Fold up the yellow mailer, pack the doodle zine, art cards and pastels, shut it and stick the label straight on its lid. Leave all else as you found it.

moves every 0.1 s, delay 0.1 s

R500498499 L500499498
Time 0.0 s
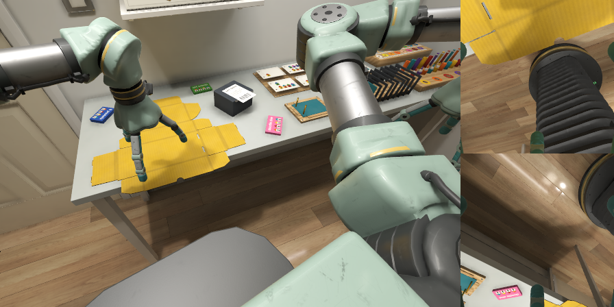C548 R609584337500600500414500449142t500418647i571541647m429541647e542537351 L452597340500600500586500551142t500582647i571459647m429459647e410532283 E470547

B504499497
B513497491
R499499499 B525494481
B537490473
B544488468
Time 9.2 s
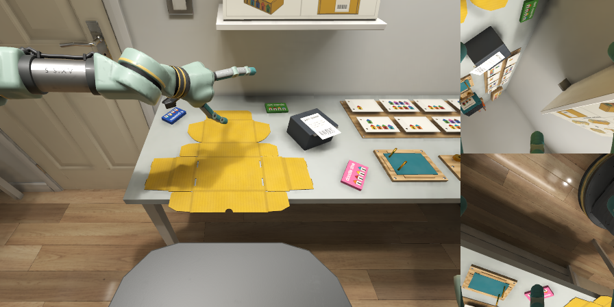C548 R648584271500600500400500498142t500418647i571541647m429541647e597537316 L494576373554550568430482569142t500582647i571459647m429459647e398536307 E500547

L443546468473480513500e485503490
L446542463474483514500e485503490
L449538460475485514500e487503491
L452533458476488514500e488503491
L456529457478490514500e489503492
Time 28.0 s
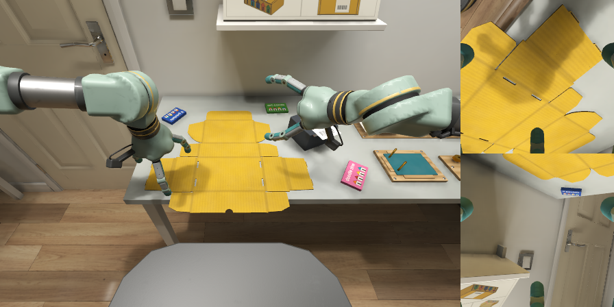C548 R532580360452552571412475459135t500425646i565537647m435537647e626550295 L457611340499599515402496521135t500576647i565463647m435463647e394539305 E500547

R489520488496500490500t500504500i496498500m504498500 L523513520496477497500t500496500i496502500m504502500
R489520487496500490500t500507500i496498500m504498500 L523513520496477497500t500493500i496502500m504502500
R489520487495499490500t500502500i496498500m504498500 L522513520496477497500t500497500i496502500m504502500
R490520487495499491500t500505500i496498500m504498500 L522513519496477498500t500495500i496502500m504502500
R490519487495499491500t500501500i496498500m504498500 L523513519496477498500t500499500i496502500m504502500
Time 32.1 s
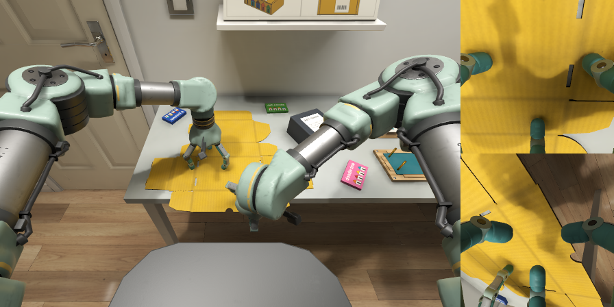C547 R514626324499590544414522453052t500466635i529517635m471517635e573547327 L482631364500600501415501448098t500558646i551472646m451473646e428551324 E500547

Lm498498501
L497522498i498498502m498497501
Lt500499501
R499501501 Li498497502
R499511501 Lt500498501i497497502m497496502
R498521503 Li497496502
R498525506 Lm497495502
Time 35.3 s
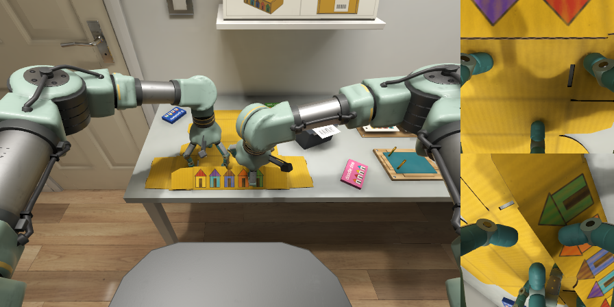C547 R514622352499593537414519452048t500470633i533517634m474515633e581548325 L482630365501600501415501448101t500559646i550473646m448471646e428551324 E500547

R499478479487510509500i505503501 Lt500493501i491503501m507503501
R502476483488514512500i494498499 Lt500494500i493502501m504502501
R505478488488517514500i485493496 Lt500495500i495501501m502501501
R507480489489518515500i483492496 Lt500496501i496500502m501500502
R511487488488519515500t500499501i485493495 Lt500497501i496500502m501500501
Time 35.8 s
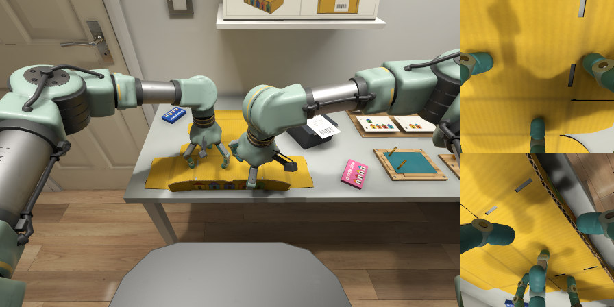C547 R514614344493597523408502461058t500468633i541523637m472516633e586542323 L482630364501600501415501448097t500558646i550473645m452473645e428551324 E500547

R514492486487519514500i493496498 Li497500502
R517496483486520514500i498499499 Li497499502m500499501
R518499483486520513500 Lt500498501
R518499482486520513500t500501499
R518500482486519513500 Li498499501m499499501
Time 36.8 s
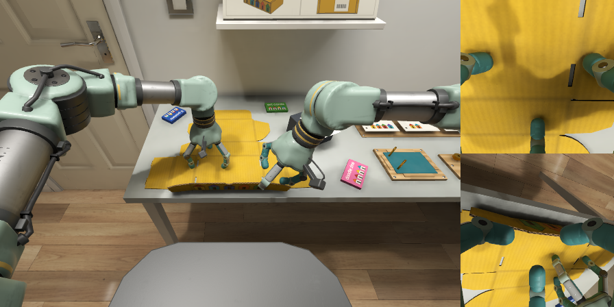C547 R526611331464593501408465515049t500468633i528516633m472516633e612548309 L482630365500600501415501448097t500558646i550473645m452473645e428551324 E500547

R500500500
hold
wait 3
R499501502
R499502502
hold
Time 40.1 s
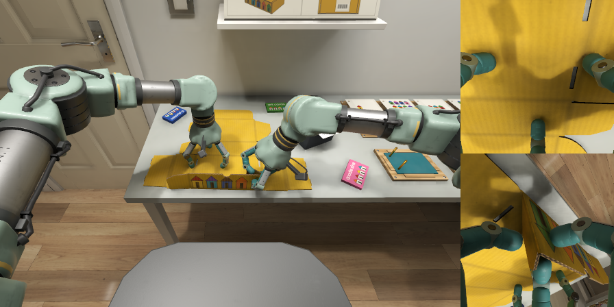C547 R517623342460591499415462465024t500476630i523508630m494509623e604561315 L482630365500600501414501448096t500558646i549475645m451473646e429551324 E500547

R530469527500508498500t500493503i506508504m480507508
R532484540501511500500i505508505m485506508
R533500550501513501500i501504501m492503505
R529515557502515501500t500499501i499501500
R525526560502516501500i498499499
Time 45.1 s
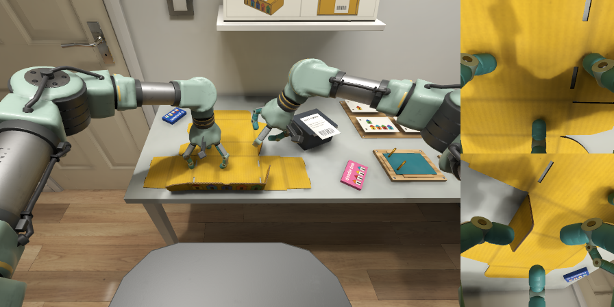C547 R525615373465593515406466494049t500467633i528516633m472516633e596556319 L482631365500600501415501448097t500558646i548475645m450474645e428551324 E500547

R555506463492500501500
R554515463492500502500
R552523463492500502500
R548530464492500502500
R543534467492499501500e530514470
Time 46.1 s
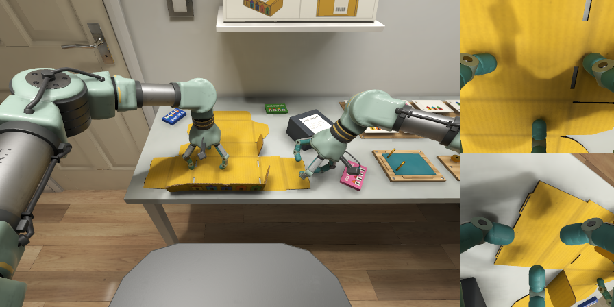C547 R555627353462593500407462499049t500467633i528516633m472516633e622562300 L481632365500600501415501448097t500558646i548475645m450474645e428552324 E500547

hold
R498505501
R497511502
R497516502500499500500
R496518503
R494514502
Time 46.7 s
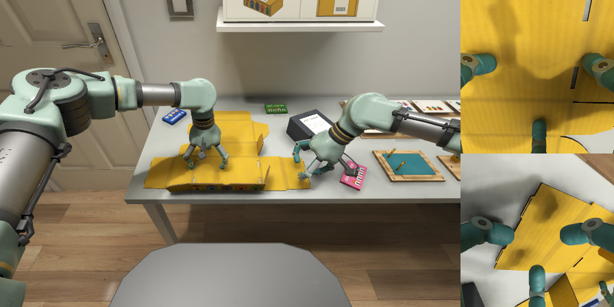C547 R555630353462593500407462499049t500467633i528516633m472516633e622563301 L481632365500600501415501448097t500558646i548475645m450474645e428552324 E500547

R491508502
R489505501
R487505500t500501501
R488504500
R491501499
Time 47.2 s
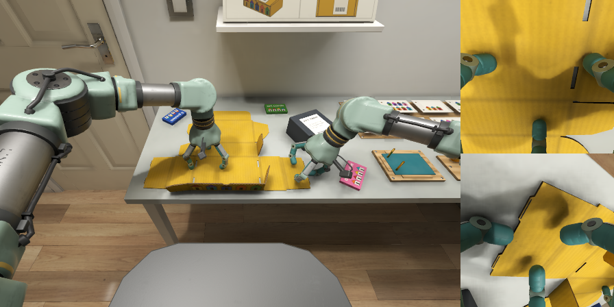C547 R553632354464593501407464499049t500467632i528516633m472516633e620564303 L481632365500600501415501448097t500558646i548475645m450474645e428552324 E500547

R491497499
R491492499t500505500
R488486499
R486481499t500508499
R482476500t500510497
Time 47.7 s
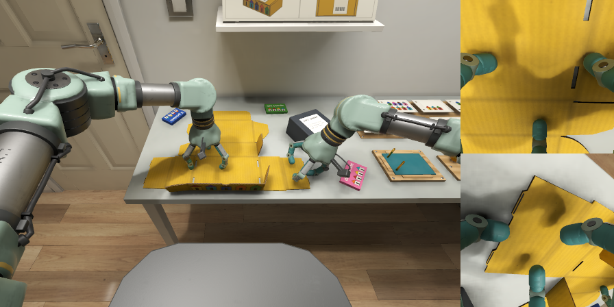C547 R551631353464593500407464499053t500462636i528516633m472516633e619563303 L481632365500600501415501448097t500559646i548476645m450475645e427552324 E500547

R479474500t500512496
R481472500t500515495
R484472500t500517495
R487479499t500517495
Rt500514497
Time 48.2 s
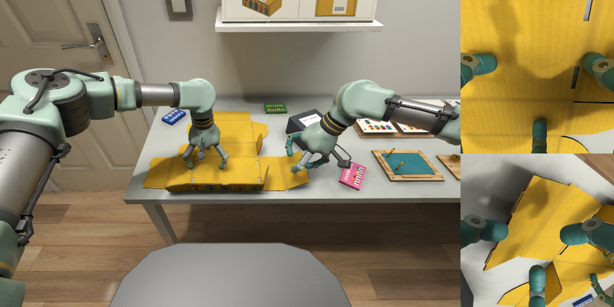C547 R548621354464593501407464499051t500464634i528516633m472516633e617558305 L481632365500600501415501448097t500559646i548476645m450475645e427552324 E500547

R496496500t500507500
Rt500495502
Rt500491502
hold
Rt500496500
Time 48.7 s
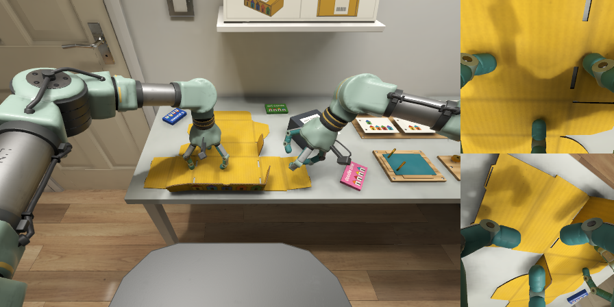C547 R546619353462593500407462499046t500472633i528516633m472516633e618557305 L482632365500600501415501448097t500558646i548475645m450474645e428552324 E500547

hold
R505503500
R515509500
R523517500
R526526500
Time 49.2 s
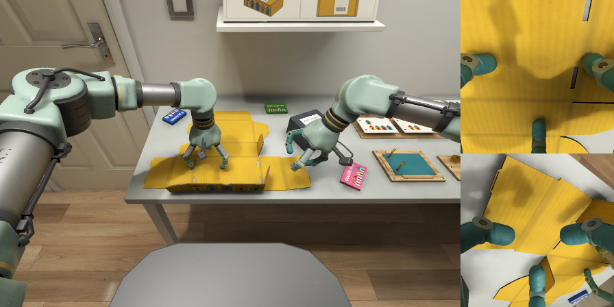C547 R549620353462593500407462499048t500468633i528516633m472516633e619558304 L482632365500600501415501448097t500558646i548475645m450474645e428552324 E500547

R521530500
R512528500
R504524500
R500521501
R496517501
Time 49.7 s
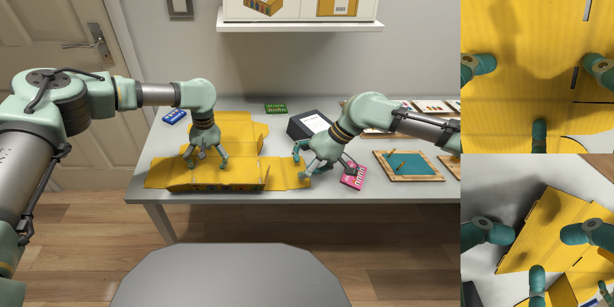C547 R555630353462593500407462499048t500468633i528516633m472516633e621563301 L481632365500600501415501448097t500558646i548475645m450474645e428552324 E500547

R492511501
R489506500e494499507
R486506500e493499508
R486505500e494502506
R488503499t500501501e496502504
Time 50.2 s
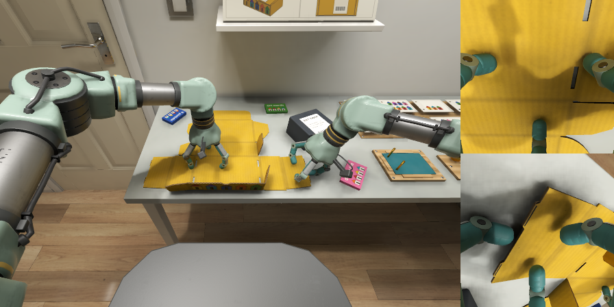C547 R553631354464593501407464499049t500467633i528516633m472516633e620563303 L481631365500600501415501448097t500558646i548475645m450474645e428551324 E500547

R491500499
R493495499
R492489499t500502500
R491483500
R489478500
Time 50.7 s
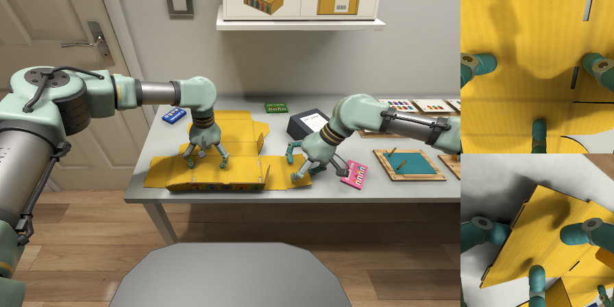C547 R550630353463593500407463499049t500468633i528516633m472516633e619563303 L482631365500600501415501448097t500559646i548476645m450474645e428551324 E500547

R486476501
R487474500
R492472501
R497475501
R500483501t500500499
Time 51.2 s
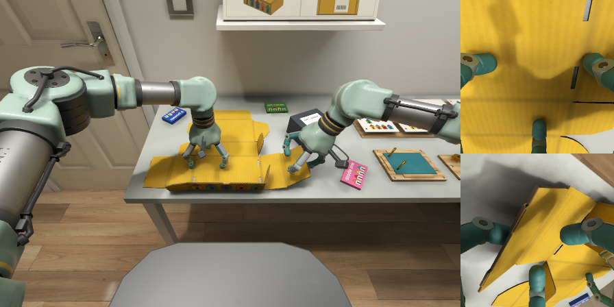C547 R546621353462593500407462499048t500468634i528516633m472516633e618558305 L482631365500600501415501448097t500558646i548476645m450474645e428551324 E500547

hold
R500496500
hold
hold
hold
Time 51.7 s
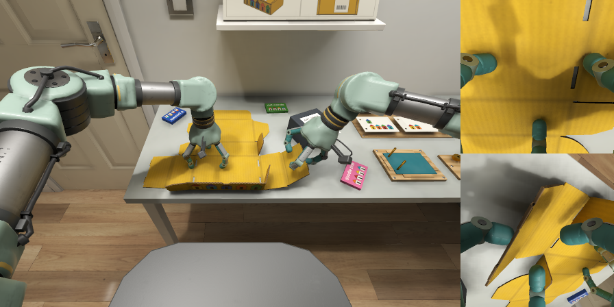C547 R546618353462593500407462499049t500467633i528516633m472516633e618556304 L482631365500600501415501448097t500558646i548476645m450474645e428551324 E500547

Rt500501499
R500501501
R507508501
R514517501
R519525500t500501500
R520529500
R516531500
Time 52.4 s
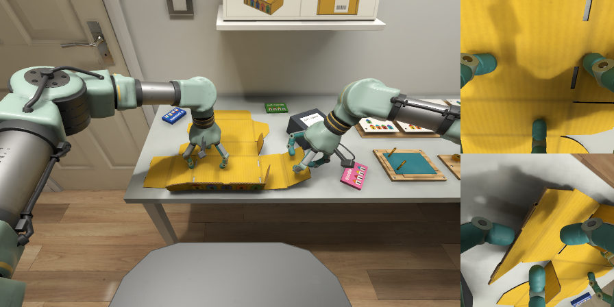C547 R550622353462593500407462499049t500468633i528516633m472516633e619558303 L482631365500600501415501448097t500558646i548476645m450474645e428551324 E500547

R509529500
R496521501
R483510501
R475497501
R472486500
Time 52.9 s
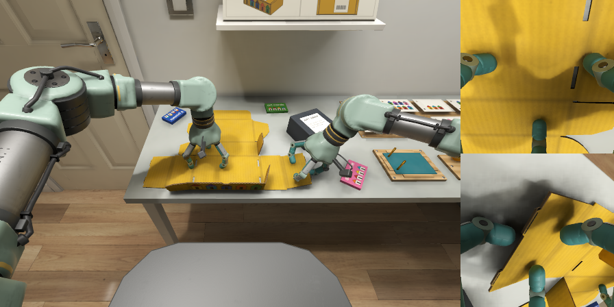C547 R551631353462593500407462499048t500468633i528516633m472516633e620564302 L481631365500600501415501448097t500559646i548476645m450474645e428551324 E500547

R475474501500500499500
R476465500
R473459501500500498500t500499501
R468456501500500497500t500500501
R460457501499500496500t500503499i496497498m504498498e473467522
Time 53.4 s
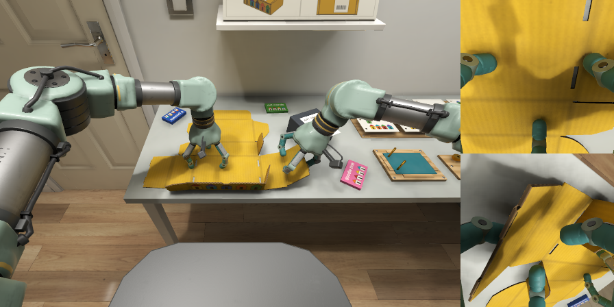C547 R542620353463593500407463499049t500467634i528516633m472516633e616559306 L481631365500600501415501448097t500559646i548476645m450474645e428551324 E500547

R454460501499500496500t500509496i490494495m510495495e466467525
R448467501t500515493i482490490m518490490
R444476501t500515493i482490489m518490489
R442487501500500500500t500500502i504502504m496502504
R442497501t500496505i507504508m492504508
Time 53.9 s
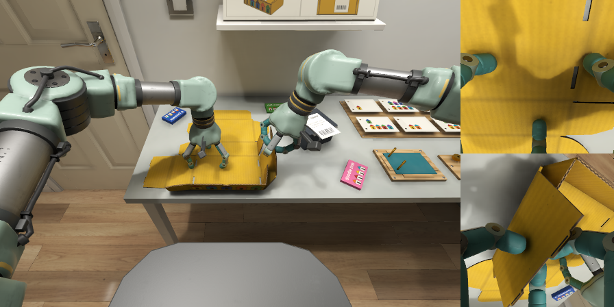C547 R524607353467594500406467499013t500481627i511506624m489506624e604548315 L482631365500600501415501448097t500558646i548476645m450474645e428551324 E500547

R448510501i510506508m489506508
R457518501500500500500t500498503m496502503
R472518500i502501501
R484514500
Rt500498504i500498499m500498499
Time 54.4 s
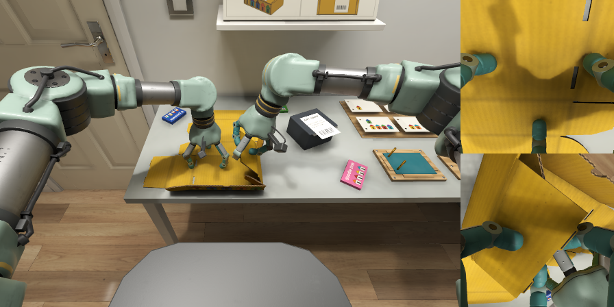C547 R508610353468595500405468499034t500476630i521514634m479514634e590548322 L482631365500600501415501448097t500558646i548475645m450474645e428551324 E500547

Rt500498505
Rt500498506i500496498m500496498
Rt500499503i496495497m503495497
R499505500t500503501i492493495m508492495
Rt500506499i488490492m512490492
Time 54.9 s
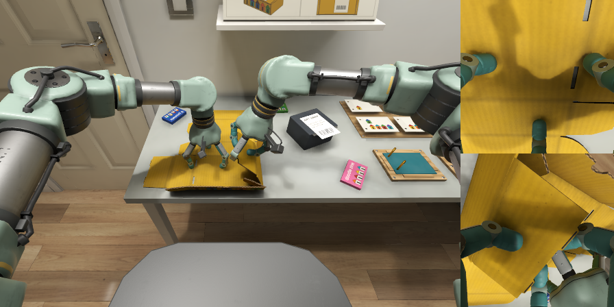C547 R507610353468595500405468499033t500476630i520514633m480514633e588548323 L482631365500600501415501448097t500558646i548475645m450474645e428551324 E500547

Rt500507499i488490491m513490491
Ri491493493m509492493
R498504500500500501500t500505502i496495497m504495497
Rt500503503i499497499m501497499
Rt500502503i501498500m499498500
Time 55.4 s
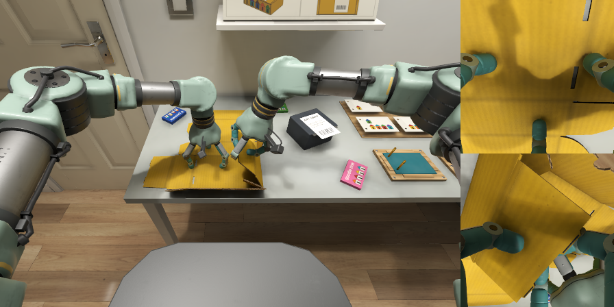C547 R507611353468595500405468499023t500478628i514511630m486511630e588548323 L481631365500600501415501448097t500558646i548475645m450474645e428551324 E500547

Rt500501503i502498500m498498500
R500503500i503498500m497498500
Rt500500503i503499500m497499500
Rt500499503m497499500
Ri503499501m497499501
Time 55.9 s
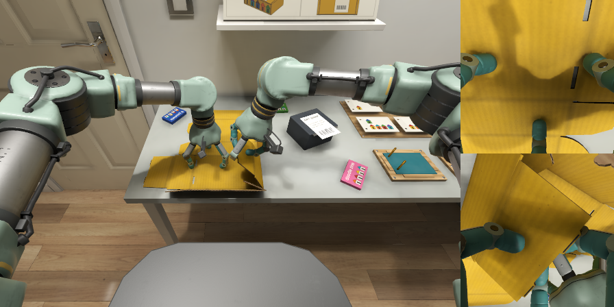C547 R506611353468595500405468499026t500478629i516512631m484513631e588548323 L482631365500600501415501448097t500558646i548475645m450474645e428551324 E500547

hold
Rt500498504
Rm498498500
R499503500i502498500
R495505500499500503500m498498500
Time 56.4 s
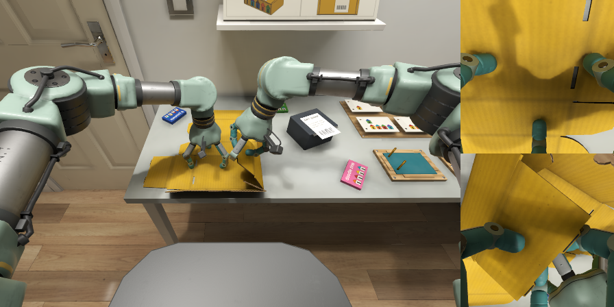C547 R506611353468595500405468499028t500478629i518513632m482513632e588548323 L482631365500600501415501448097t500558646i548475645m450474645e428551324 E500547

R494500500i502499500m498499500
R497485500499500504500t500499503
R501469500500500503500t500499504i502499500m497499500 L498516496
R504457500501498502500i502499500m498499500 L498504496
R505454500502495500500t500498502i504501500m496501500 L496493497500501500500
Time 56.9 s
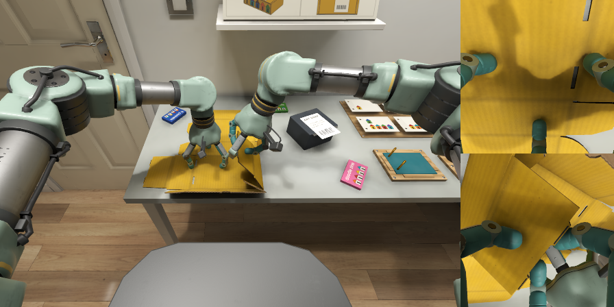C547 R505607352465594500406465499032t500476633i520512633m480512633e588547322 L482630364500600501415501448096t500558646i548475645m450474645e428551323 E500547

R504461500504490497500t500497501i503501500m497501500 L493486498501503498500
R500470498505484496500t500494501i504503500m496503500 L490482500502506497500t500497500i495501501m505501501
R493479497507480494500t500495500i503502500m497502500 L486480502504509495500t500484499i478512497m521512498
R487487497507477494500t500495499i504503500m496503500 L482484503505511493500t500475496i467519492m532518493
R484496497507476493500 L481488505505512492500t500499500i502499500m500500501
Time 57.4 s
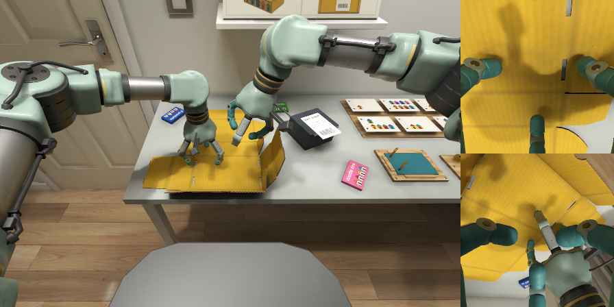C548 R506594351469595500407469482042t500470634i525514633m475514633e588539320 L479626363504600502412504453072t500547646i536479646m462478646e423548321 E500547

R484504498506476493500t500497502i505503503m495503503 L480492506505512492500t500508501m488493502
R488512497506476494500t500498502 L480494507505512492500t500510502i517490504m485491503
R492517496506476494500t500497504i505503506m495503506 L481495508505513493500t500499501i504498501m497498500
R495520495506475494500t500497503 L482498509506513493500t500496500i498501500m502501500
R496521495506475494500t500496504i504502506m496502506 L483499511506512493500t500495498i496503498m504503498
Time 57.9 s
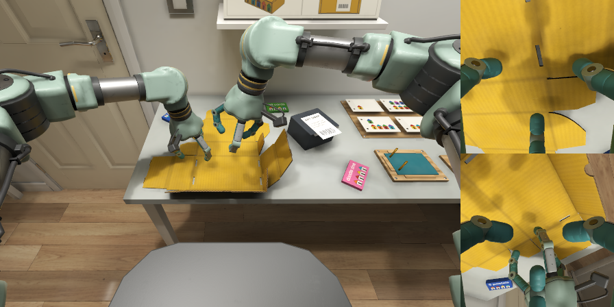C548 R501597350477597499415480451056t500465637i531518638m469518638e580539322 L472624366515599507406516469078t500547647i541476647m459476647e412551317 E500547

R496522495505475493500t500496505m497501504 L483501513507512493500t500495497i496503497m504503497
R496522495505475493500t500495506i503502505m497502505 L484502513507512493500t500493499i491505499m509505499
R497522496504475493500t500495505i503502504m497502504 L484503514507512493500t500499498i498501498m501501498
R498522496504475494500t500496504i503502504m497502504 L485503513507512493500t500497494i497501494m503501494
R499522497503475494500t500495502i503502502m497502502 L485503514507512493500
